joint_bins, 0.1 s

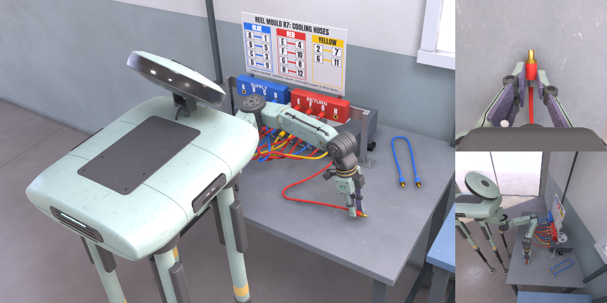R joints -21 95 84 126 -94 -80 -16, 513 -313 43, 0 -21 -98, -100 -2 0, 16. Torso joints 613. Base. Camera -615 -770 1210, 61 52 -60, 58 -81 -11

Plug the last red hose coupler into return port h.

128 132 122 126 121 126 129 1 128 128 128 128
